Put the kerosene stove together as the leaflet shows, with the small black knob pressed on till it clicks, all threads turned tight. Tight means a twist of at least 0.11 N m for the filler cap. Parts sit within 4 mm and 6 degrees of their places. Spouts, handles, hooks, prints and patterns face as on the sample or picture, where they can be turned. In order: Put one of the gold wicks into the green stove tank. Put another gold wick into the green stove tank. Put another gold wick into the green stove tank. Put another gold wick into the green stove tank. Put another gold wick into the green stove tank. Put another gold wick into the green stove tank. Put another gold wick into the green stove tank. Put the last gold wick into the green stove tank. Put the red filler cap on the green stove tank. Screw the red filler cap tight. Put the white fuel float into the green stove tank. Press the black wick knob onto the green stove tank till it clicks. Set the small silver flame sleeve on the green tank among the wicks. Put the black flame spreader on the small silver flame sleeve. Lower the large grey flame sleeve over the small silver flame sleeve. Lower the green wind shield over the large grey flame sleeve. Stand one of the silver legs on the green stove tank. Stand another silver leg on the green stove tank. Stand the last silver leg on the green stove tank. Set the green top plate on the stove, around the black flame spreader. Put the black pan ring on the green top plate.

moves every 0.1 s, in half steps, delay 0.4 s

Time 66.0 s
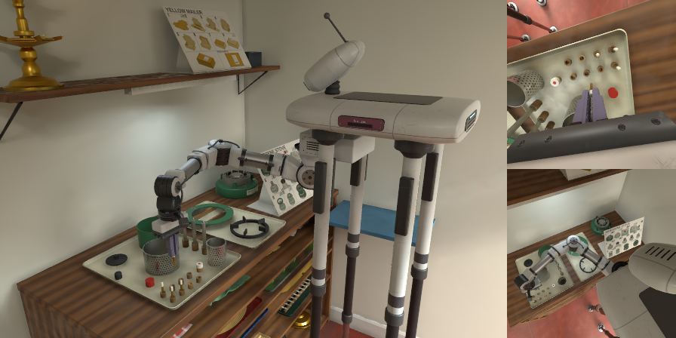C518 R433658522500600499440500420006e465598606

R522468601499510498500
R522472601500510500500
R525474601502510499500
R526478602502510499500
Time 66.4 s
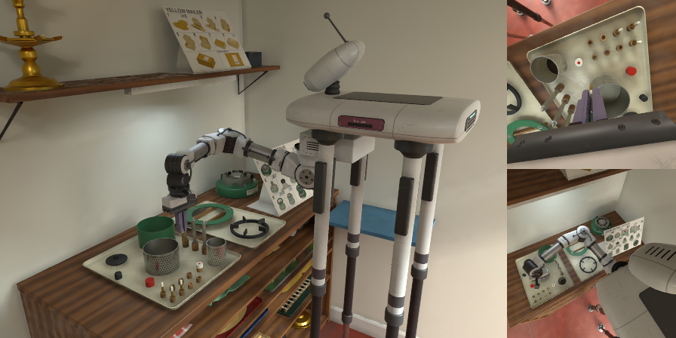C518 R437647543500600500435500424006e472591625

R524482604500510500500
R524486604500510500500
R524488604502510499500
R526490602502512499500
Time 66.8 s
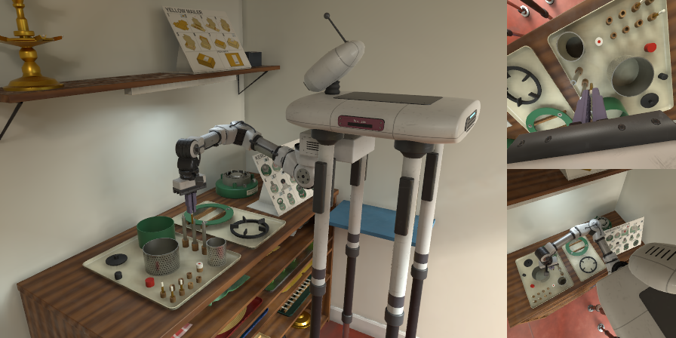C518 R443641565500600499429500429006e484589644

R527492604502512499500
R527494604500512500500
R527494604500512500500
R526496605502512499500
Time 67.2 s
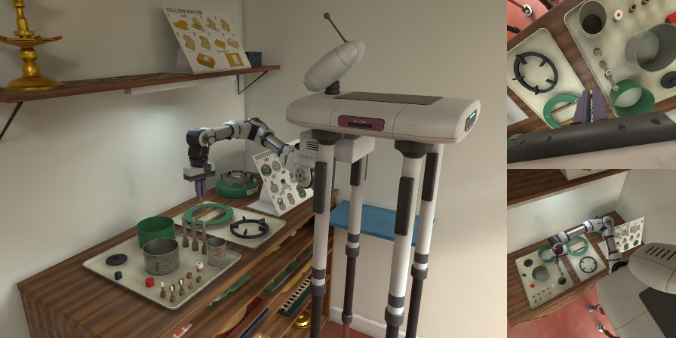C518 R448637587500600499424500435006e500589660

R526498605502510499500
R527498604500512500500
R527500604500512500500e584500520
R527500604502512499500e584484511
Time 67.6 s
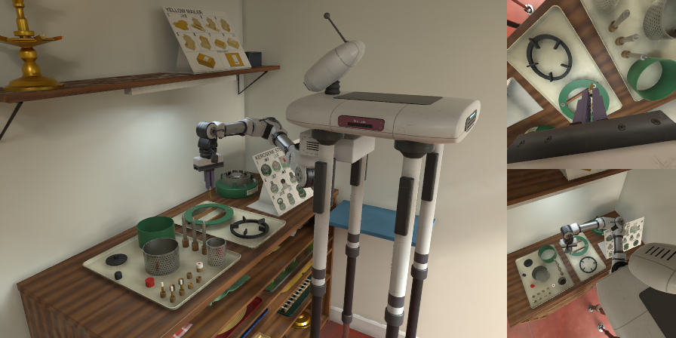C518 R455636610500600499418499442006e519591671

R527500604502512499500e576490508
R527500604500512500500
R527502604500512500500
R527502604502512499500
